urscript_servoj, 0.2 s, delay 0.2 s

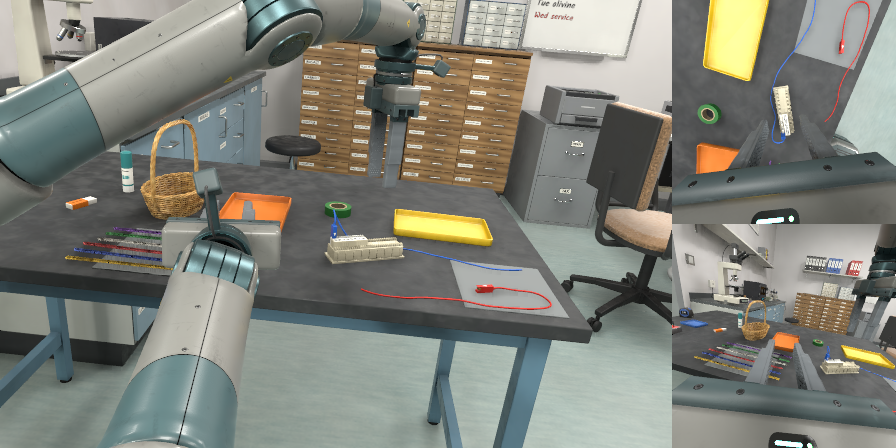R joints 86 -14 -90 93 -75 7 -18, 331 474 980, -32 94 -9, 95 32 0, 34. L joints 127 22 105 58 46 86 138, 510 747 983, 0 0 -100, 52 -86 0, 58. Torso joints 507. Camera 598 -171 1241, -16 92 -37, 97 21 8
servoj([1.5090, -0.2464, -1.5622, 1.6197, -1.3169, 0.1172, -0.3159]) # right
rq_move(187) # right
servoj([2.2080, 0.3791, 1.8385, 1.0093, 0.8045, 1.5030, 2.4083]) # left
rq_move(139) # left
set_torso([0.507])

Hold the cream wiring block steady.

servoj([1.5077, -0.2466, -1.5643, 1.6198, -1.3163, 0.1158, -0.3176]) # right
servoj([2.2070, 0.3810, 1.8404, 1.0091, 0.8042, 1.5007, 2.4081]) # left
set_torso([0.464])
